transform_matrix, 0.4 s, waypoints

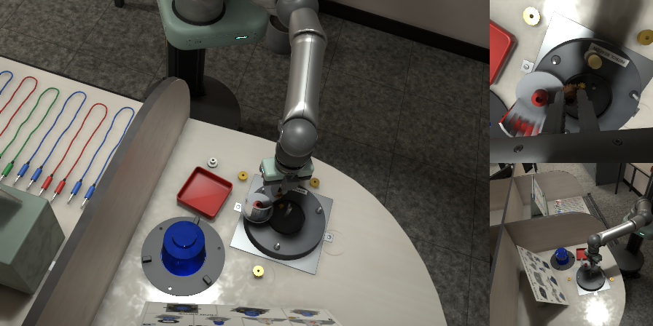R 716 50 113, 0 0 -100, 4 100 0, 13. Base. Camera 1218 -300 1169, -47 23 -85, 25 96 12
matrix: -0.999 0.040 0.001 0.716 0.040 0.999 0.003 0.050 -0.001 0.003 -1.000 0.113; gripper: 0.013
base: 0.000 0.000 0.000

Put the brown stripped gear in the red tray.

matrix: -0.999 0.040 -0.002 0.655 0.040 0.999 0.000 -0.084 0.002 0.000 -1.000 0.073; gripper: 0.000
